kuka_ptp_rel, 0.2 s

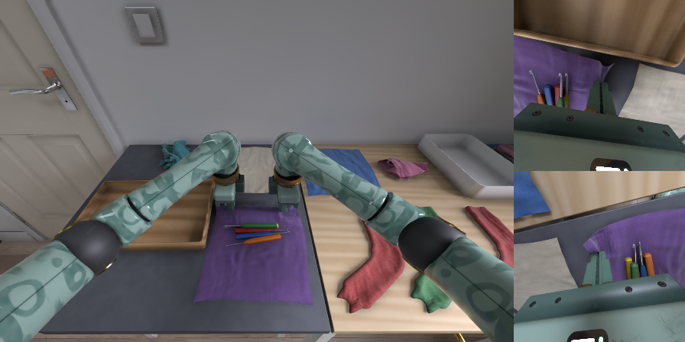R joints 69 13 -58 81 96 -128 8, 564 -77 28, 6 -1 -100, -100 -1 -6, 2. L joints 68 12 -55 79 94 -130 7, 570 76 28, 6 0 -100, 100 -1 6, 2. Torso joints 240. Base. Head 0 42. Camera 192 0 501, 74 0 -67, 0 -100 0

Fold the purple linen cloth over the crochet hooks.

R: PTP_REL {A1 -0.28, A2 1.54, A3 -0.45, A4 4.74, A5 -0.97, A6 -0.06, A7 2.44}
R: GRIP(4.9)
L: PTP_REL {A1 -0.52, A2 1.70, A3 -0.71, A4 5.47, A5 -0.47, A6 -0.49, A7 3.16}
L: GRIP(0.3)
